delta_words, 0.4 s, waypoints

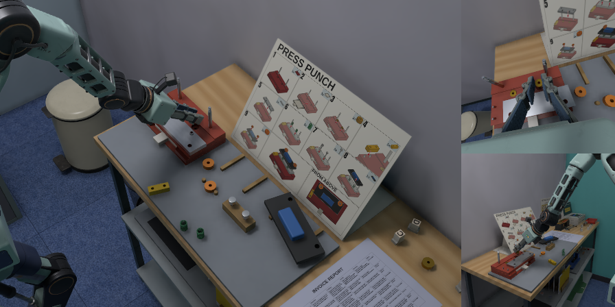R -100 1017 988, 56 71 42, 60 -1 -80, 18. Base. Camera 1117, 0 76 64, 100 0 0

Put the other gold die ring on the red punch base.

R left 1 down 19 away 5 tipaway 0 close 3 B500500500
